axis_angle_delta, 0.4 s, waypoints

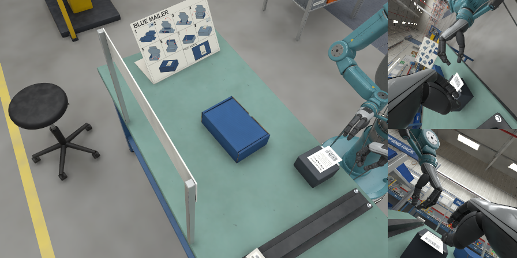R 463 23 140, 79 26 -56, 57 1 82, 26, tips 15 26 124, 21 67 126, 4 67 126. L 512 145 147, 31 3 -95, -11 99 0, 6, tips 15 -37 125, 21 -58 126, 4 -57 125. Base. Camera 1300 307 1135, -27 -49 -83, -88 47 0

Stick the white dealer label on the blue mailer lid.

right position: 1.9 1.3 -5.0; rotation: 0.86 0.14 0.49 0.1; gripper: 2.6; thumb: 0.0 0.0 0.0; index: 0.0 0.0 0.0; middle: 0.0 0.0 0.0
left position: 0.1 -0.1 0.0; rotation: 0.81 0.59 -0.02 0.1; gripper: 0.6; thumb: 0.0 0.0 -0.1; index: 0.0 0.0 0.0; middle: 0.0 0.0 0.0
base: 0.1 0.0 0.0
